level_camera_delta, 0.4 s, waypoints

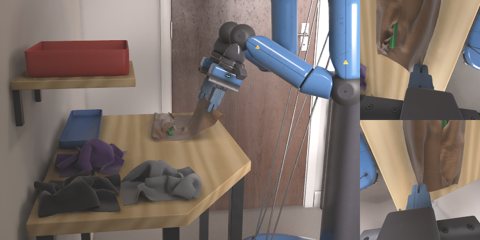R 75 322 1463, -39 92 -5, -91 -39 -10, 2. L 92 320 1298, -39 92 -4, 91 39 11, 2. Base. Camera 402, 0 27 96, 100 0 0

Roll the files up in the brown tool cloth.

R469462500499501508501 L464463499499502509501 B500500500
